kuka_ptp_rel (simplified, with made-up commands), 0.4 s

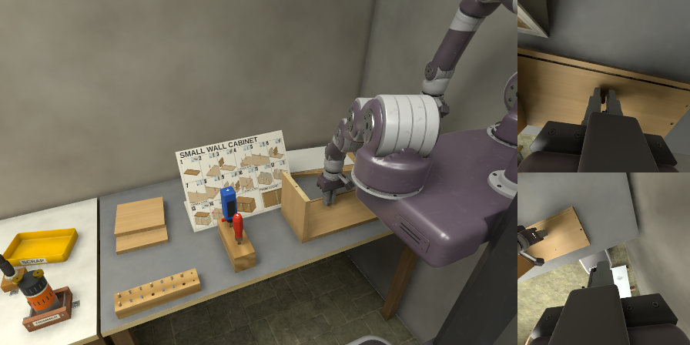R joints 15 20 43 97 0 19 -3, 384 -275 1123, -1 0 -100, -20 -98 0, 0. L joints -26 111 7 20 -1 42 26, 493 -17 837, 0 1 -100, -1 -100 -1, 14. Torso joints 980. Base. Camera -307 600 1659, 76 -31 -57, -39 -92 -2

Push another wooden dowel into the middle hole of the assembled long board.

L: PTP_REL {A1 -0.01, A2 -10.24, A3 8.71, A4 5.09, A5 -0.06, A6 -3.57, A7 0.09}
